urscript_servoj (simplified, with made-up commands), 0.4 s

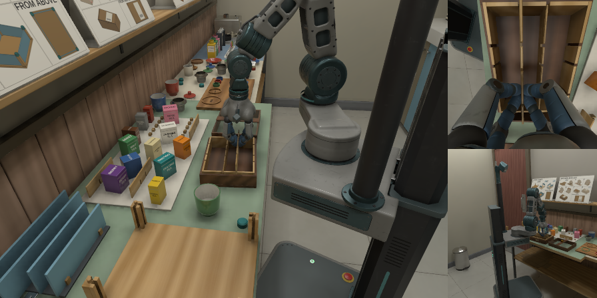R joints 57 -94 6 141 1 32 54, 356 5 77, 2 -1 -100, 95 -31 2, 6, tips 0 -13 156, 12 0 156, 0 12 156, -13 0 157. Torso joints 591. Base. Camera -86 760 600, 47 -70 -54, -84 -54 -2
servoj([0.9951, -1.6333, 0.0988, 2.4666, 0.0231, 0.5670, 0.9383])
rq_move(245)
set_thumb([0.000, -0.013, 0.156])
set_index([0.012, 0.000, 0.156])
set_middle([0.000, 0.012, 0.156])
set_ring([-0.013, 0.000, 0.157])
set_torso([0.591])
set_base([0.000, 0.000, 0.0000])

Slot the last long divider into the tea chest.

servoj([1.1528, -1.7325, 0.2633, 2.3788, -0.0104, 0.4852, 0.8927])
rq_move(255)
set_thumb([0.000, -0.003, 0.151])
set_index([-0.003, -0.001, 0.147])
set_middle([-0.001, -0.003, 0.147])
set_ring([0.004, -0.001, 0.147])
set_torso([0.592])
set_base([0.000, 0.000, 0.0005])
